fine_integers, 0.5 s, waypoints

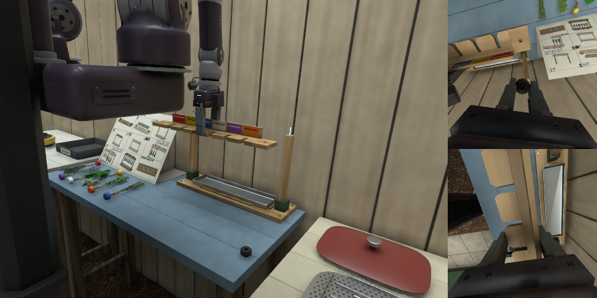R 384 -53 1102, -1 1 -100, 100 0 -1, 61. L 434 144 1213, 32 -4 -95, 37 93 8, 28. Base. Camera -296 -601 1277, 79 56 -26, 59 -81 5
38413,-5291,110184,-22065,-22158,81,6114,43411,14355,121283,5478,27602,319,2775,0,0,0

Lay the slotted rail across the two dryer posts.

49792,-6083,115648,-22056,-22212,-124,5236,43423,14384,121277,5314,27585,317,1792,21,-24,1
